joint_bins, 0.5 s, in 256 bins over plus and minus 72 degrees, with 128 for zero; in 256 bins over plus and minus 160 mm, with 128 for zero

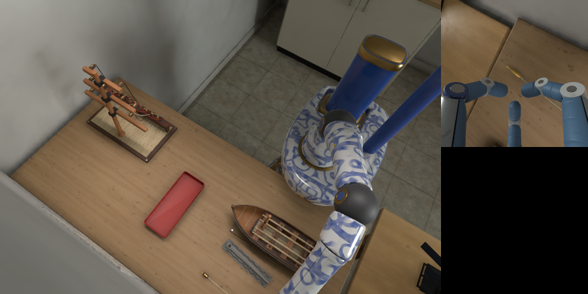R joints -23 60 -23 74 59 53 67, 648 208 74, 10 44 -89, -3 -89 -45, 22, tips 0 -19 133, 16 9 132, -16 10 132. Torso joints 591. Base. Camera 723 -68 1152, -42 -21 -88, -54 84 6

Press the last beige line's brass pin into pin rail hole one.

129 135 129 121 128 130 131 39 128 128 128 128 128 128 128 128 128 128 128 128 128
